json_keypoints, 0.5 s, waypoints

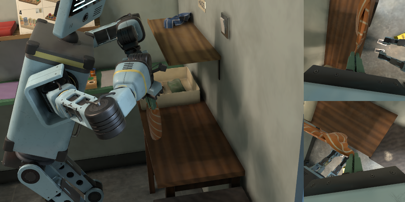R 380 -212 282, 17 27 -95, 67 -74 -9, 3. L 377 12 285, 25 -18 -95, -97 0 -25, 2. Base. Camera 252 -1578 994, 8 89 -45, 99 -13 -8
{"right": {"points": [359.8, -244.4, 396.0, 372.5, -203.4, 283.3, 387.8, -220.2, 281.2]}, "left": {"points": [347.9, 33.4, 399.8, 366.6, 12.0, 282.7, 387.9, 12.0, 288.2]}, "base": [0.0, 0.0, 0.000]}

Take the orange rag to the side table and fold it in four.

{"right": {"points": [359.6, -243.8, 396.1, 383.6, -200.4, 286.1, 376.8, -223.2, 278.5]}, "left": {"points": [347.7, 33.6, 399.3, 367.6, 12.3, 282.5, 386.9, 12.3, 287.5]}, "base": [0.0, -0.4, 0.000]}
